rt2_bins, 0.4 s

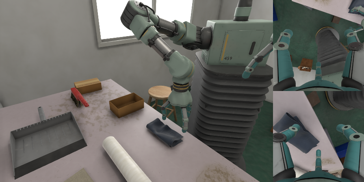R 372 -281 49, 2 5 -100, 23 97 5, 109, tips 0 -63 147, 54 31 147, -54 31 147. L 451 -30 301, 0 0 -100, 0 -100 0, 142, tips 0 82 147, 71 -41 147, -71 -41 147. Camera 940 -355 480, -87 -17 -46, -18 98 -2

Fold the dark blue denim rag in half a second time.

0 123 125 128 126 128 134 57 128 128 128 128 128 128 128 128 128 128 128 128 128 128 128 0 128 128 128 128 128 128 128 128 128
